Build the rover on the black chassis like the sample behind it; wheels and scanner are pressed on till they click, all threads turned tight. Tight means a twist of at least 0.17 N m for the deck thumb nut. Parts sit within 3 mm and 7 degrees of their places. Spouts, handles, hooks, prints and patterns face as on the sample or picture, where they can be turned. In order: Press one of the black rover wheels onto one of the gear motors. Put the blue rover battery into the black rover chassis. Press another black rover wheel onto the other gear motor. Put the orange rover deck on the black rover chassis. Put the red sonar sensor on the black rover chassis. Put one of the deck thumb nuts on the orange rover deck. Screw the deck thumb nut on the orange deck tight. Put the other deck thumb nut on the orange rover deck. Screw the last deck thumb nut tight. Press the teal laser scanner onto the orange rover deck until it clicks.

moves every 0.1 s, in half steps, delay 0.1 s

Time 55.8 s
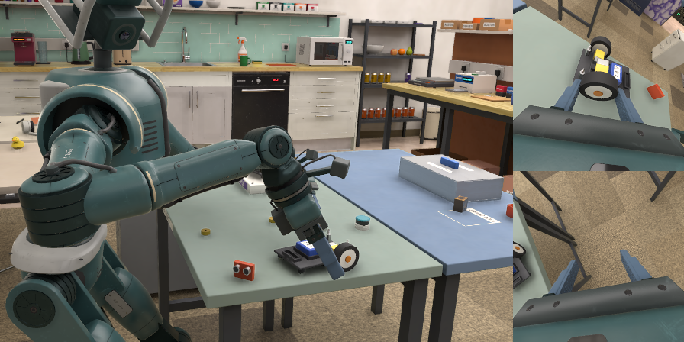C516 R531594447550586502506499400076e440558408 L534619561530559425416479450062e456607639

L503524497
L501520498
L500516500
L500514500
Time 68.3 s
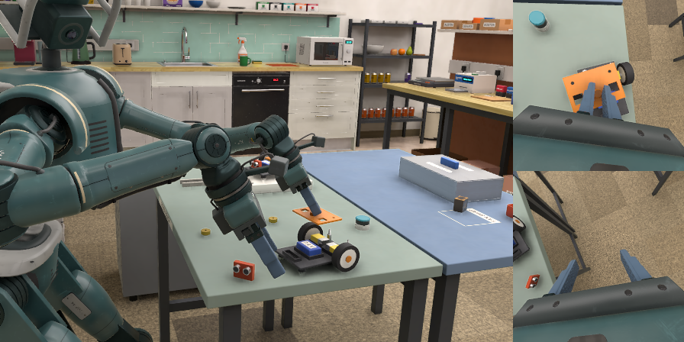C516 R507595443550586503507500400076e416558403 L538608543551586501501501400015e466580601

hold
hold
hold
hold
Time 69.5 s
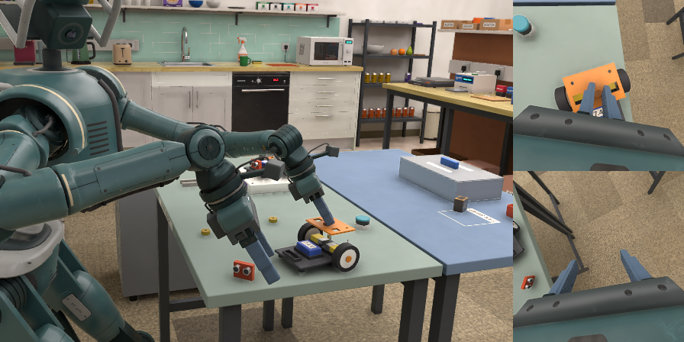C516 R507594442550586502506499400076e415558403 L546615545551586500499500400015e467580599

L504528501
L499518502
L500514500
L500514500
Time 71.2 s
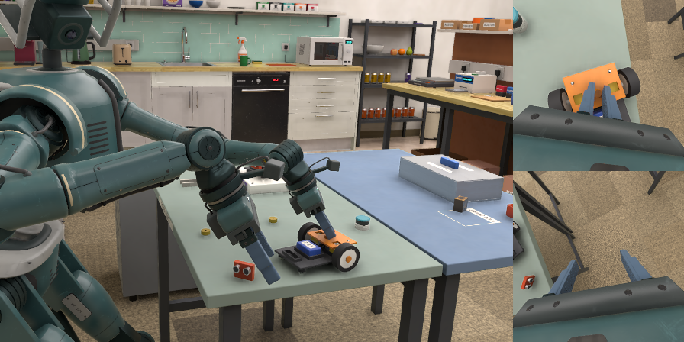C516 R507594442550586502506499400076e415558403 L546622545552586500499501400015e466583599

L500506500500500500513
hold
hold
hold
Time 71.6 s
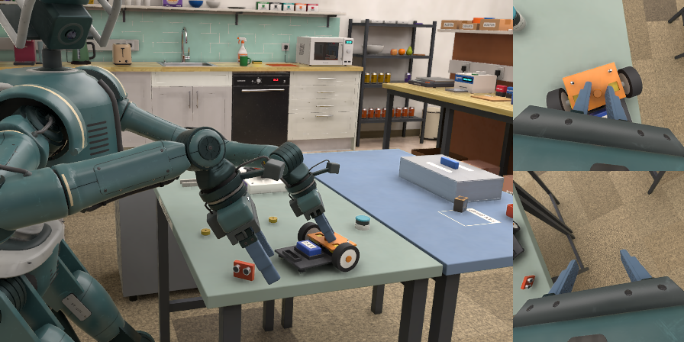C516 R507594442550586502506499400076e415558403 L546623545552586500499501400028e466584599

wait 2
R497500516499494502488 L492480506
R493502538499484504500 L484462516
R486510571496470505500 L471450541
R481522599496460507500 L460446569499498502500
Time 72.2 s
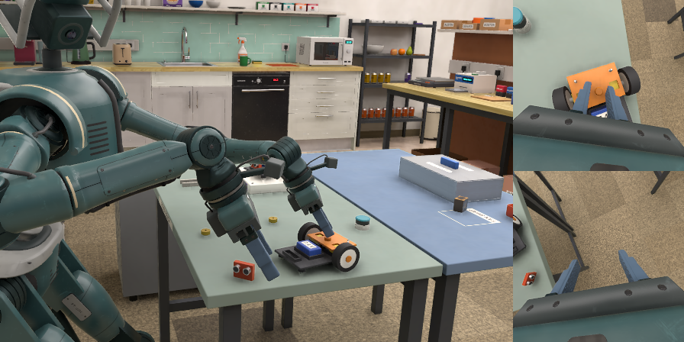C516 R506595448548587506514499401064e419562404 L543617547552585500499501400028e465583605

R477532617497452508500 L450448591
R476536627498446506500 L444456602499498502500
R475536629499446504500 L445464606499498502500
R475538629501446503500 L445468606
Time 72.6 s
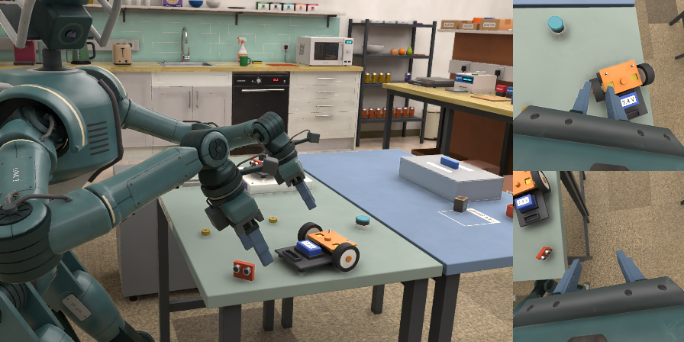C516 R501602473539590520549498413064e432574411 L533606567552586500500500400028e459582626

R475542631504446501500 L444470610499498502500
R477544625504448499500 L444474610501496503500
R478548619505450497500 L445476612
R481548606505456497500 L443480612499498502500
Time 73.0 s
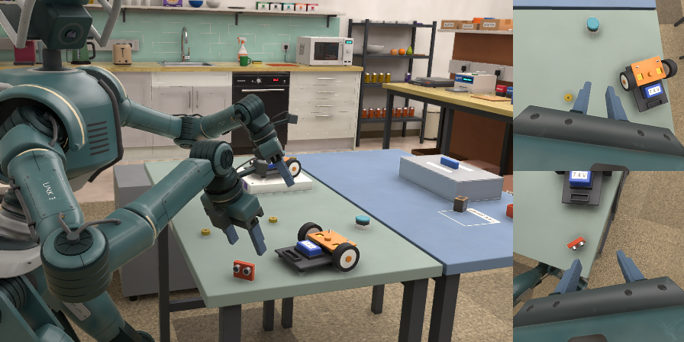C516 R496611501527590535580500439064e444586423 L521600590551586501502500400028e445579645

R486544571505470497500 L444482610499498502500
R492538537503484499500 L446484610499498502500
R495524513 L446484610499498502500
R499508504 L445486612501496503500
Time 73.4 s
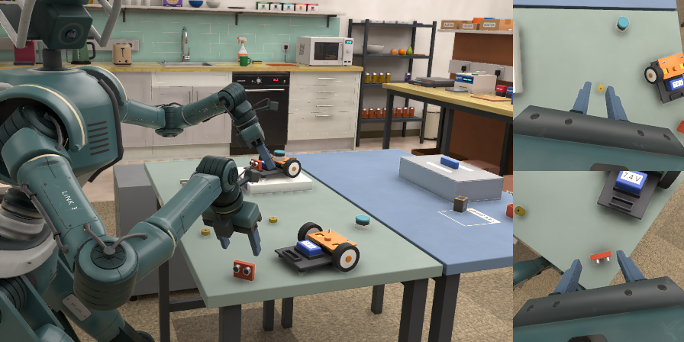C516 R493621515520589542590500456064e446591429 L509596614551586501503499400028e425573662

R500500500501500498500 L447492607
L450496597
L462500576500498500500
L476504551
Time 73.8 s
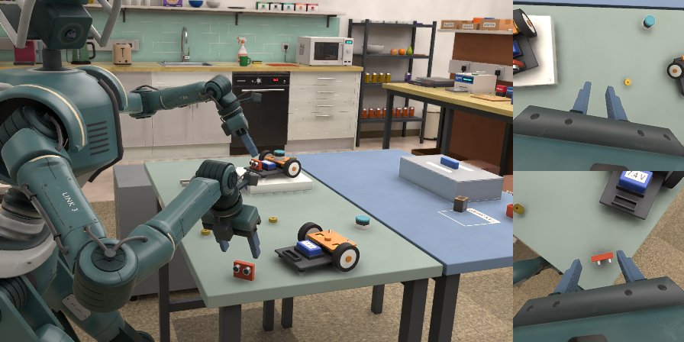C516 R493621515521588542590500457064e446591429 L498594637550586503505500400028e403560670

L489504526
hold
L500500500499500502500
L500500500
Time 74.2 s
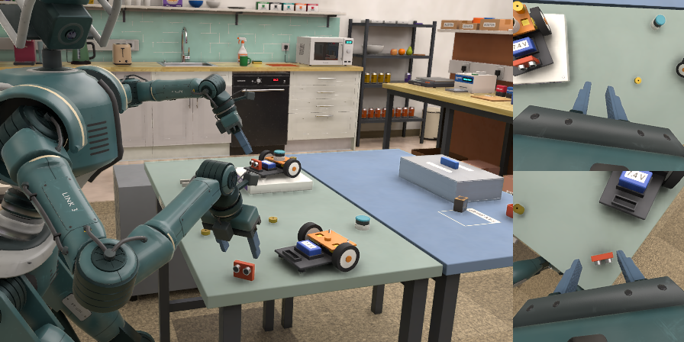C516 R493621515521588542590500456064e446591429 L496595641550586503505500400028e400557670

L500500500
R502502501
R507510504
R512522508499502502500
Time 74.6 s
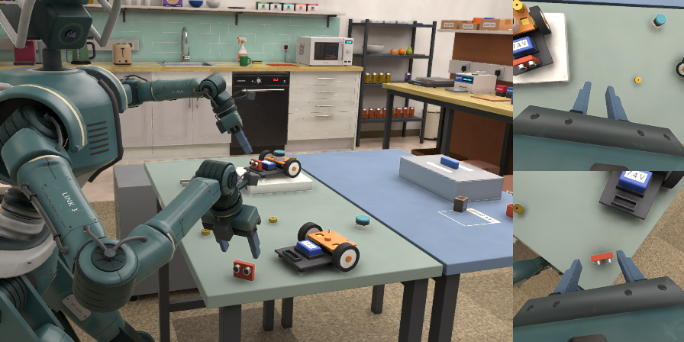C516 R494621515521588542590500456064e446591429 L496594641550587502505500400028e400557670

R510534508
R507540504
R505538504
R501530503
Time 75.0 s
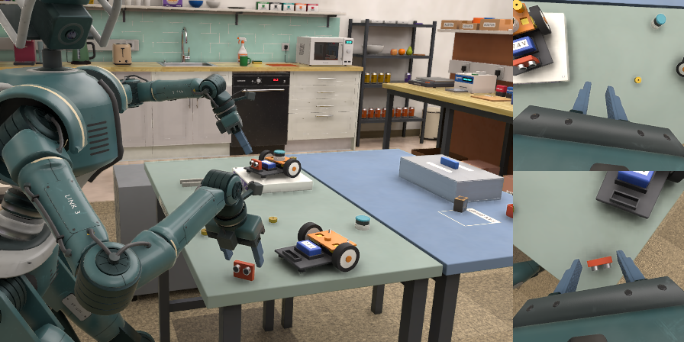C516 R496628516520589542590500456064e446594431 L496595641550587503505500400028e400557670

R500516500
hold
hold
R500500500502500501476
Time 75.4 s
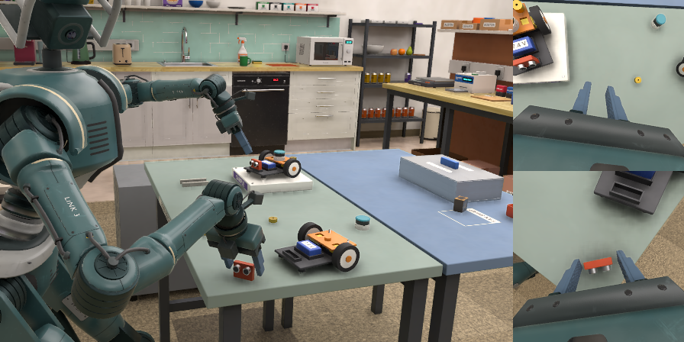C516 R496632516521589542590500456064e445595431 L496595641550587502505500400028e400557670

hold
hold
hold
hold
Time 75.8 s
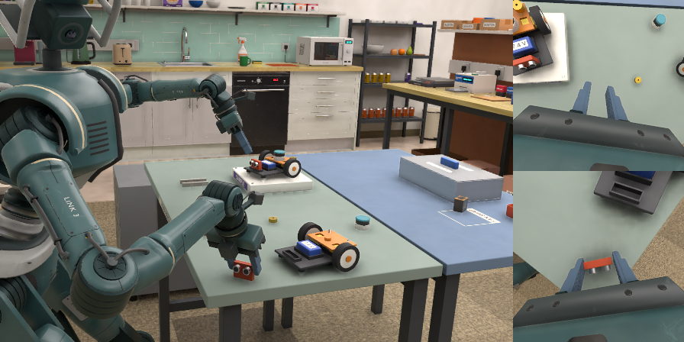C516 R496632516520588542590501456045e445595431 L496595641550587502505500400028e400557670

hold
R500500500500500500493
R500500500500500500504
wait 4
R501482503500502500500
R508462507501506498500
R528444518506520496500
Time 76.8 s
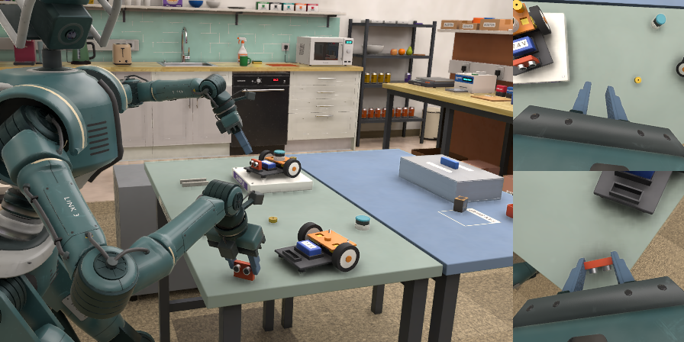C516 R496629517521588542589501455045e446594431 L496595641550587503505500400028e400557670

R549434531513536492500
R571436545521552488500
R585446554528560486500
R582464551530556487500
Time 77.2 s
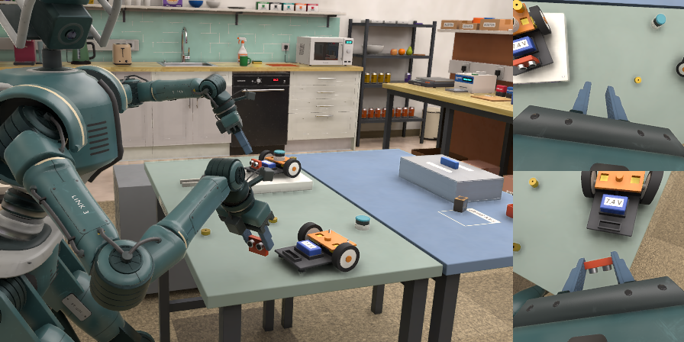C516 R508616525540581543572502430045e453596441 L496594641550587503505500400028e400557670

R567484540525546487500
R542506525518530491500
R521522513510514495500
R509520503503506497500
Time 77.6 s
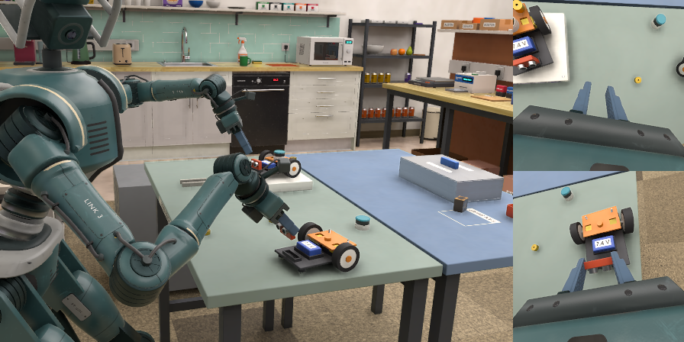C516 R521614532558571541549510413045e453602449 L496595641550587503505500400028e400557670

R502508501501502498500
hold
hold
R503520497
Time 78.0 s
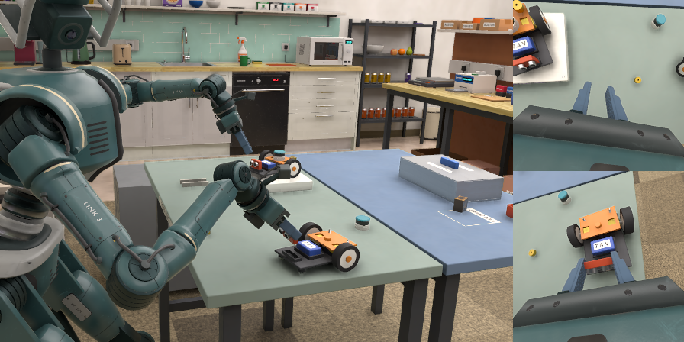C516 R521616533559569541548510413045e453602449 L496595641550587502505500400028e400557670

R508536496500502500500
R506534496
R503522499
R500514500
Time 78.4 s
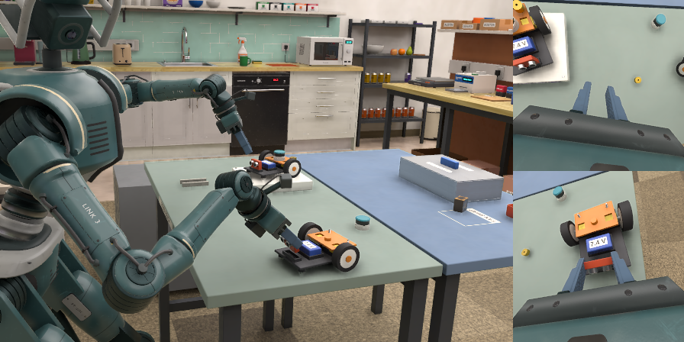C516 R522622532560570540547510412045e450604449 L496595641550587502505500400028e400557670

R500510500
R499506496
R500504494499500504500
R501504496487500513500
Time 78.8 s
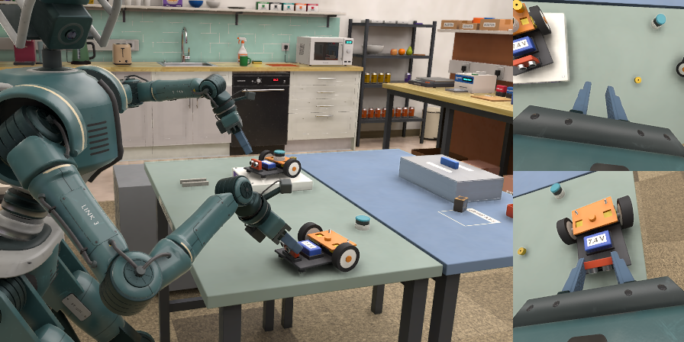C516 R522624531559570540547510412045e450605449 L496595641550587502505500400028e400557670

R504506501475498523500
R504508506469498530500
R504508508469498528500
R502506507482498517500
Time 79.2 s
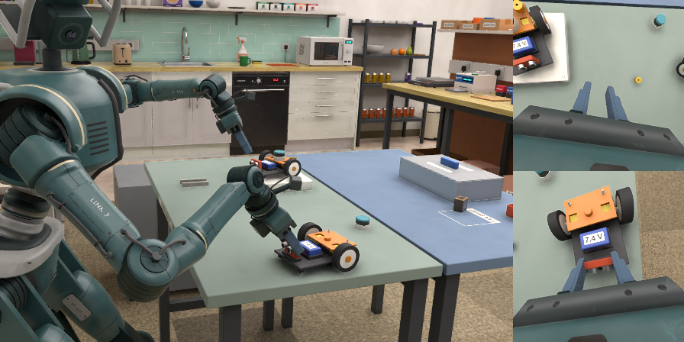C516 R523625532546585527547502412045e460598458 L496595641550587503505500400028e400557670

R499508504
R499506502500500500500
hold
hold
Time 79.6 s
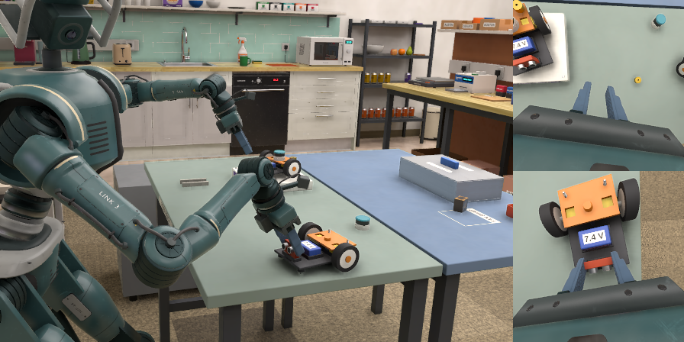C516 R523626532542588522547500412045e461597459 L496594641550587503505500400028e400557670

R500502500500500500513
hold
hold
hold
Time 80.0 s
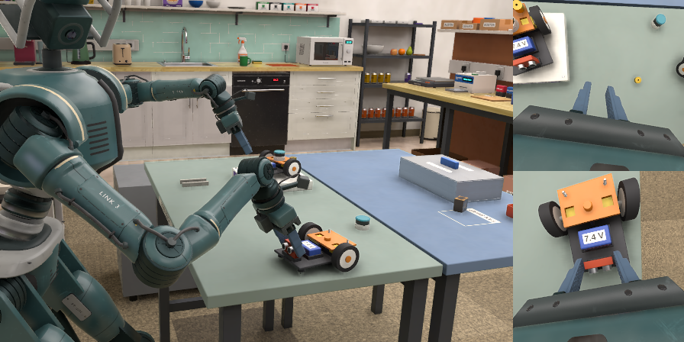C516 R523626532542588522547499412058e461598459 L496595641550587502505500400028e400557670

hold
hold
R497480495 L492502485503504503513
R492456485 L484506465506512508500
R489430463500504500500 L475518437510522514500
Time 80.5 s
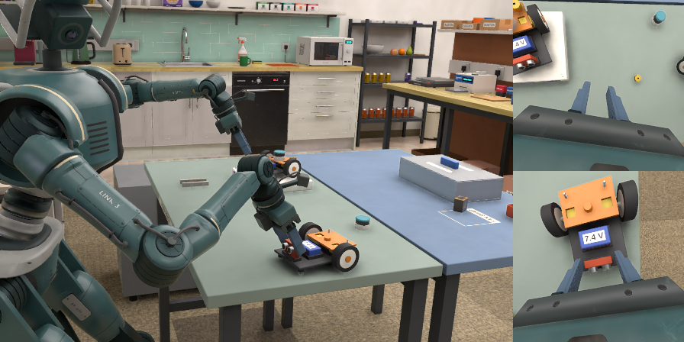C516 R522622531542588522547500412058e462596458 L494595638547588502501502400039e402559670

R485416438500508500500 L464530414514532520500
R482416416500512500500 L458540395517540525500
R481424401500514500500 L454546387516544529500
R482434390499514502500 L454548385514544528500
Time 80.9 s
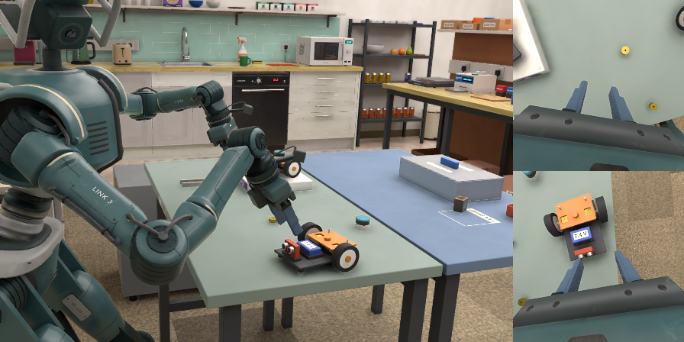C516 R519604514544588519540500408058e461590446 L485603616532595502473511404041e415570666

R483442382499516502500 L451550384510544527500
R482452378498518499500 L453552385507544528500e581552447
R481460375498518499500 L454554387506544527500e581526447
R480468373500518500500 L456558394504542525500e575512447
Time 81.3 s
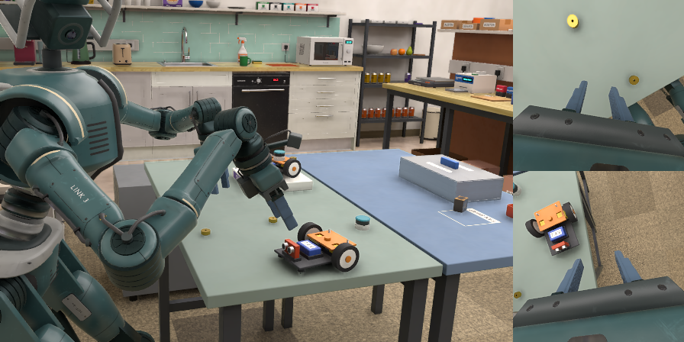C516 R514593488546588513528499404058e452584429 L475615591512599501441508420041e433580654

R481476371501518498500 L460556406501538522500e562512449
R482486373501516498500 L473550438499526516500e538512464
R482492373500518500500 L486542468499514508500e517508480
R483506376500518500500 L494526485
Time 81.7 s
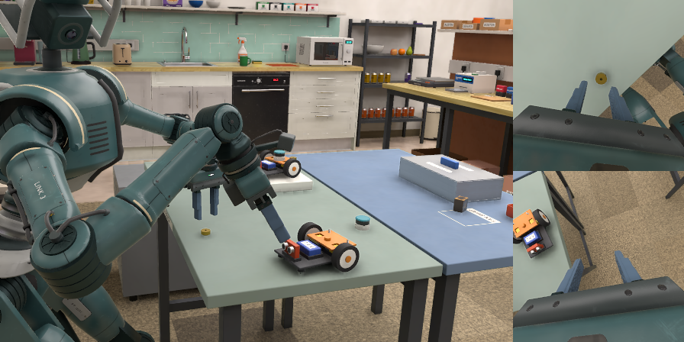C516 R510589461548587507515500401058e434577413 L469626577501600501425501434041e443582646

R484518387501516498500
R487528420499510497500
R493528453499506497500
R498520480 L501500503499500502500
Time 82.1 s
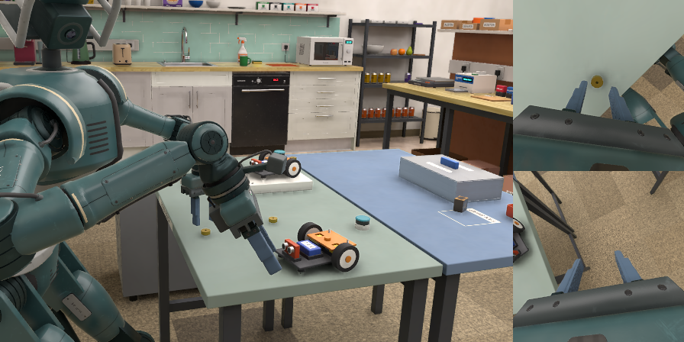C516 R507594442550587503507500400058e417566404 L469627576501600500425501434041e443583646

hold
L500500500
R500500500
L500502500
L502514501
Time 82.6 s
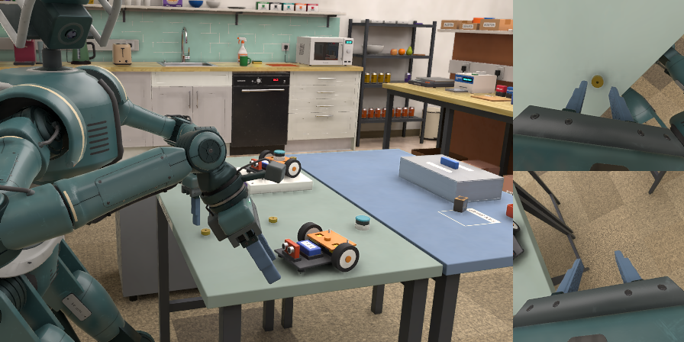C516 R507595442550586503506500400058e416565404 L469627576500600500425500434041e443583646

L504526499
L504534499
L502532501499502497500
L500520500
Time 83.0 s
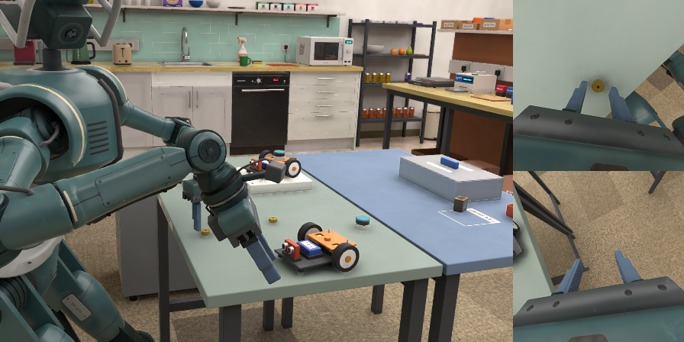C516 R507595441550587503506500400058e416565404 L469633576500600500425500434041e441585646

L500506500500500500500
hold
L502500501500500500479
hold
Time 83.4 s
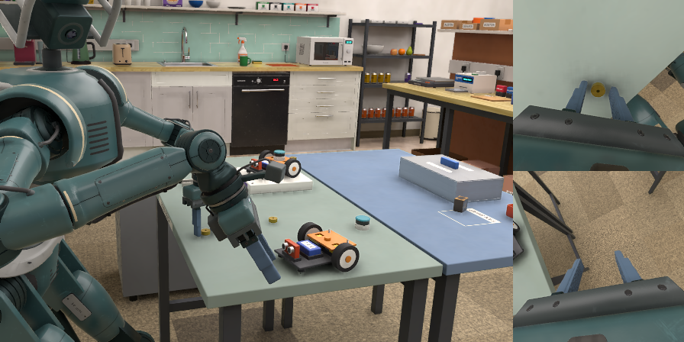C516 R507595441550587503506500400058e416565404 L469634576500600500425500434041e441585646

L500500500
hold
hold
L500500500500500500495
